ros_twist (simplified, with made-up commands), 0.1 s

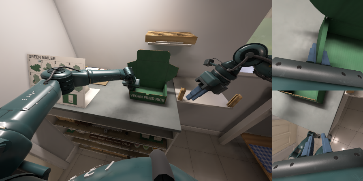R 452 -163 179, 2 41 -91, 46 -81 -36, 22. L 653 148 24, 50 -1 -87, -3 -100 0, 9. Base. Head 12 40. Camera 112 17 462, 75 16 -64, 20 -98 0

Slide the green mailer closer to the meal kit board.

right_twist: {linear: {x: 0.000, y: 0.000, z: 0.000}, angular: {x: 0.00, y: 0.00, z: 0.00}}
right_gripper: {position: 0.022}
left_twist: {linear: {x: -0.003, y: -0.004, z: -0.002}, angular: {x: 0.00, y: 0.00, z: 0.00}}
left_gripper: {position: 0.026}
cmd_vel: {linear: {x: 0.000, y: 0.000}, angular: {z: 0.00}}
head: {pan: 0.00, tilt: 0.00}
